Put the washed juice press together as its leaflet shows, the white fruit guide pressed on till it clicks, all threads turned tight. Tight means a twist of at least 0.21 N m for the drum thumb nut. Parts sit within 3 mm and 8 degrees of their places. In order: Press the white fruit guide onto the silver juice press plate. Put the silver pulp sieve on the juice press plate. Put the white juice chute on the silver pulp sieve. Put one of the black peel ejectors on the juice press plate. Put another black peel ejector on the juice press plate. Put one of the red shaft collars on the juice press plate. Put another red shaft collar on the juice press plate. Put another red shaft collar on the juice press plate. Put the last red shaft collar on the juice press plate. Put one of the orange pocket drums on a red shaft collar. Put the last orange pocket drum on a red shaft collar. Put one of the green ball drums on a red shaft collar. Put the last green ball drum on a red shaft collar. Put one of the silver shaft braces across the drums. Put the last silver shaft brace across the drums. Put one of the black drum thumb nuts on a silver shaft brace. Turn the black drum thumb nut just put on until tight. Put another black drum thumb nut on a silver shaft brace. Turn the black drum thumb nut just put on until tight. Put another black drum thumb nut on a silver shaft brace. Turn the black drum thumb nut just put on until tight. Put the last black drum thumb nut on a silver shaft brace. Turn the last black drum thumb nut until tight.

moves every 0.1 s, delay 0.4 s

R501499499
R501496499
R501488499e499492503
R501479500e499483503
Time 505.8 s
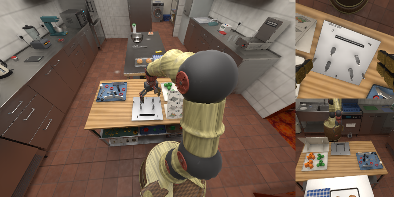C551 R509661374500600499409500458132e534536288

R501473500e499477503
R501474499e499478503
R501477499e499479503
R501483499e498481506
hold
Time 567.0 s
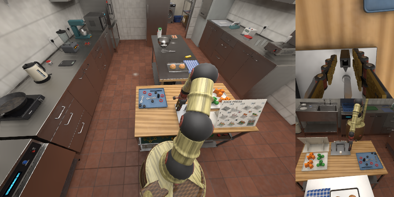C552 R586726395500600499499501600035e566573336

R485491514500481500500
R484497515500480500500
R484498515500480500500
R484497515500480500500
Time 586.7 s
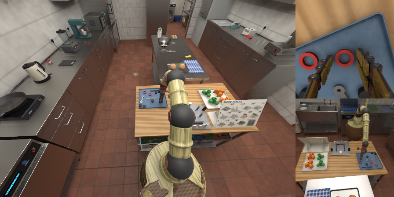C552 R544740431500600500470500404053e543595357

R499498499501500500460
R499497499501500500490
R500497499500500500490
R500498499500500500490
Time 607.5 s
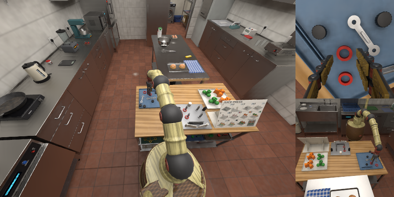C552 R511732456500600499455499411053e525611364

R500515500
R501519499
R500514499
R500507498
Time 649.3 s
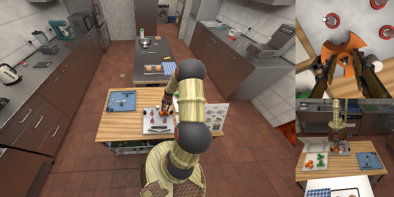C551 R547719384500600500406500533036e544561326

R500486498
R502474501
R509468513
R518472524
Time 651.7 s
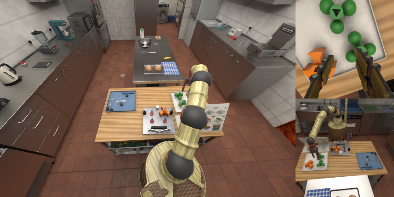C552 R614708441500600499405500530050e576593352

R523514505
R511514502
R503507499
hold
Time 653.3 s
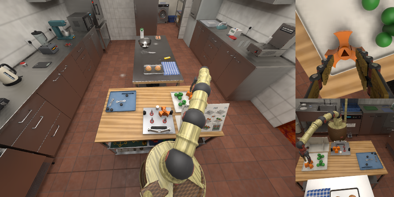C552 R637716448500600500404500529050e590620357

hold
R499501497
R499506498500499500500
R499512498
R499515498
R499514498
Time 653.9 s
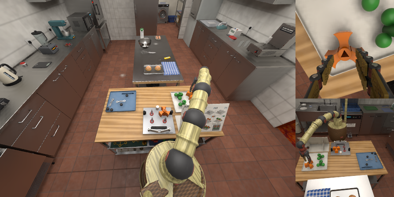C552 R637716448500600500404500529049e590619357

R499511498
R499507497
R499503497
hold
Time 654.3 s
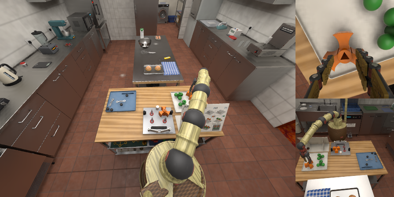C552 R637721448500600499404500528049e590623357

hold
hold
R499497498500500500460
R499497498500500500460
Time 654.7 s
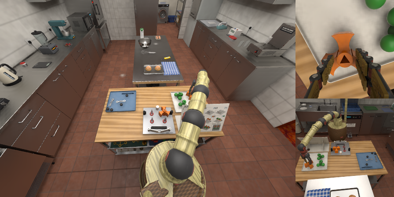C552 R637725448500600500404500528050e591626357

R499498497500500500460
R498498497
hold
R499497498501500500460
R499498497501500500460
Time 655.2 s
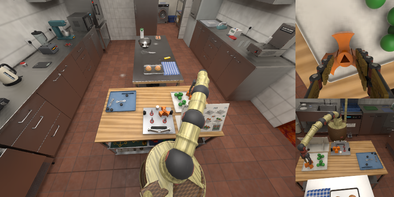C552 R637725448500600499404500528050e591626358

R499498497
hold
hold
R499492498
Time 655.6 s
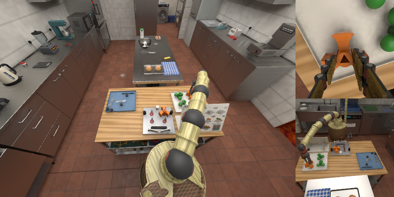C552 R637725448500600500404500528035e591626358

R499481498
R499469498
R499463497
R499462496
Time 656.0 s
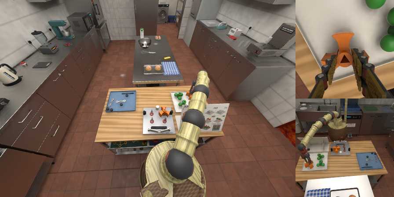C552 R637725448500600500404500528034e591625358

R499463497
R499463498
R498464498
R493466495499501500500
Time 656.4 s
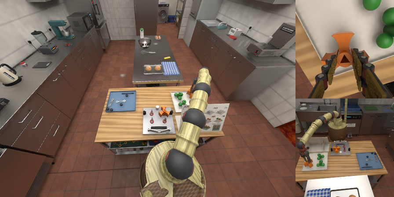C552 R637716448500600500404500528034e590619356

R484468490500503500500
R473473484500505500500
R463479478500506500500
R456486475499507500500
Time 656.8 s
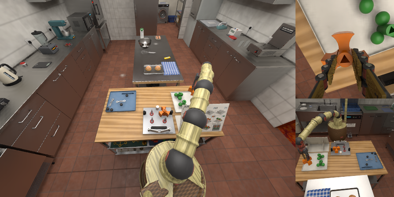C552 R637703448500600500404500528034e589612355

R452491474500508500500
R451494473499509501500
R450495472499509501500
R449495472499509501500
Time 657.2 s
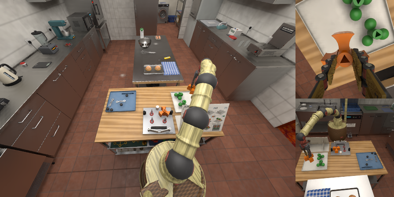C552 R628693443500600500406500534034e583594350

R448494472500509501500
R448494471500509501500
R449494472499509501500
R449495472499509501500
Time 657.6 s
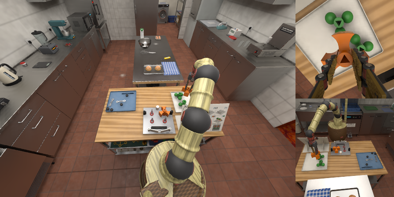C552 R609691433501600500411500545034e573578343

R449496473499509501500
R449495472500510501500
R449495472500510501500
R448494471500509501500
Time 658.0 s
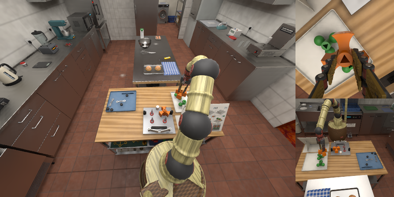C552 R589689422501600500417500556034e562566334

R448495472499509501500
R448495473499509501500
R449496472499509501500
R449495472500509501500
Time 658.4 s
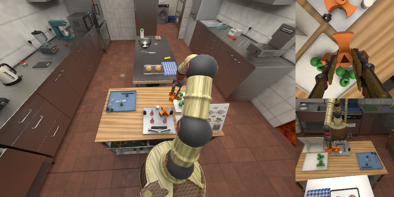C552 R569688412500600501426500567034e553558326

R449495472500509501500
R449496472499509501500
R450497473499509501500
R453500475500508501500
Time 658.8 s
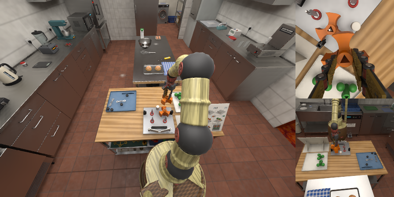C551 R548687401500600500434500576034e544552318

R458504478500507501500
R468508483500506501500
R481512489
R491510495499502501500
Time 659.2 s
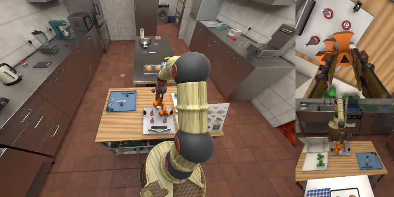C551 R528687391500600500445500583034e536548311

R498505498
R500499499500500501500
R501498499
hold
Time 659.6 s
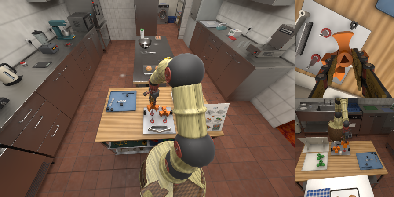C551 R515690384500600500452500588034e531548309

R501498499
hold
R501498500
R503499501
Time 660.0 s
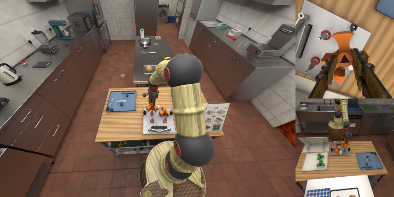C551 R514692383499600500452500588034e531549309

hold
hold
hold
R501504499
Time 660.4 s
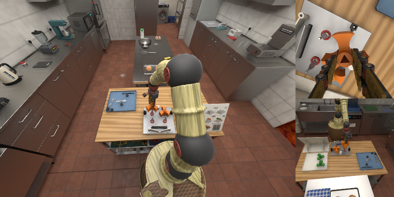C551 R514692383499600499452500588034e531549310

R502511500
R502516500
R501515500
R500513499
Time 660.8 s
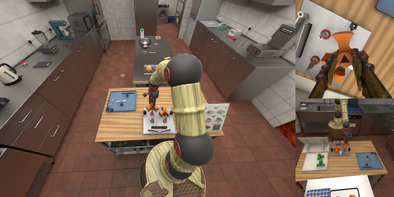C551 R515692384499600500452500588034e531549310

R500510498
R500508499501500500500
R501508499
R501509499
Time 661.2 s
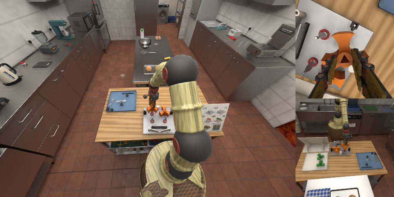C551 R515699384499600499452500588034e530552314

R500508499
R500505499
hold
hold
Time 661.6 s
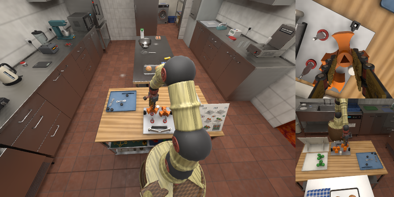C551 R515703384499600500452500588034e530554316

hold
R501505499
R501514499
R500520499
R500520499
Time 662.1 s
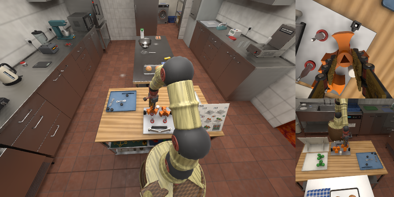C551 R515706384499600500452500588034e529555318

R500516499
R500513499
R500509499
R500507499
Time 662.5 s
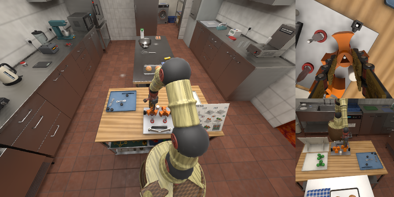C551 R515712384500600500452500588034e529558321

hold
hold
R501499499
hold
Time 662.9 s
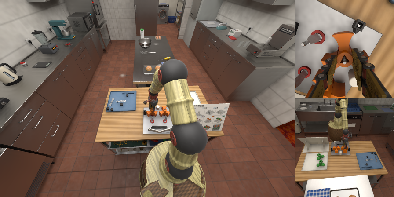C551 R515718384500600500452500588034e528561325

hold
hold
R500500499500500500515
hold
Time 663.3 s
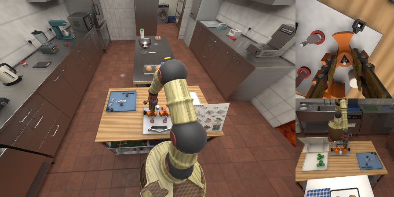C551 R515718384500600500452500588034e528562325

hold
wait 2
R501498499
R501491499
R501479499
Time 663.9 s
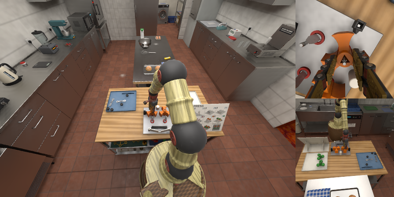C551 R515718384500600499452500588040e528562326

R506467501
R515463504
R529468509500499500500
R542479513
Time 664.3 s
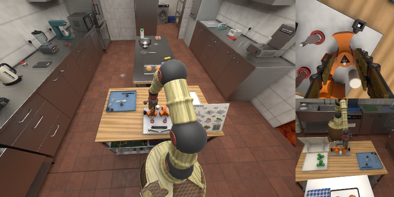C551 R515718383500600499452500588049e528562325

R550489517
R554495518500499499500
R555498518
R555499517500498499500
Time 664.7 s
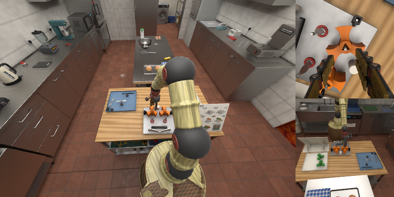C551 R521705386499600500452499588049e532555319

R555499518
R555499517
R554499517500499499500
R554498517
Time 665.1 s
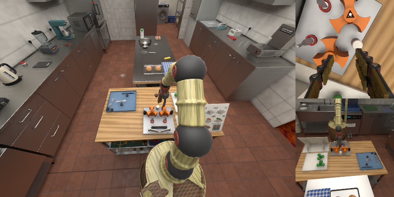C551 R541703392499600500450500587049e541556321

R554498518501498498500
R554498518
R554500517
R553500517500499499500
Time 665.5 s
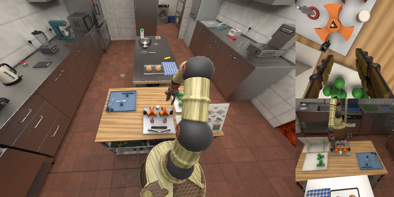C551 R562703400498600499449500586049e552559326

R551502516
R547506515500499499500
R539514512501499499500
R527523508
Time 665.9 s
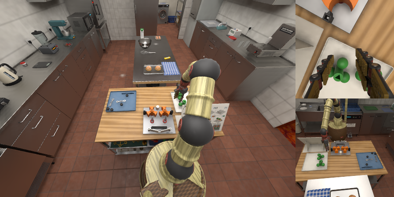C551 R584703408499600500447500585049e562565331

R514526504
R505522501
R500514499
R499506498
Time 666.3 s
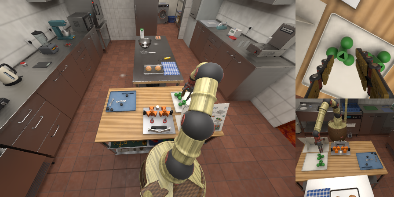C551 R603706414499600499446500584049e571573336

hold
hold
hold
hold
